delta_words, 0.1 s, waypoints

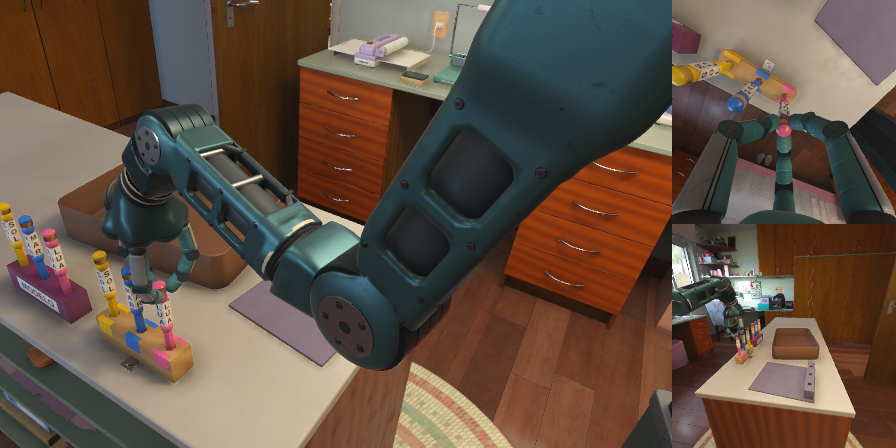R -208 447 493, 0 100 0, 87 0 -50, 12, tips 0 -14 152, 12 7 152, -13 8 152. Base. Camera 614, 3 56 83, 100 -6 0

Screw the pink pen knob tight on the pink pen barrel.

R up 2 ccw 2 close 1t500499500i501500500m499500500 B500500500
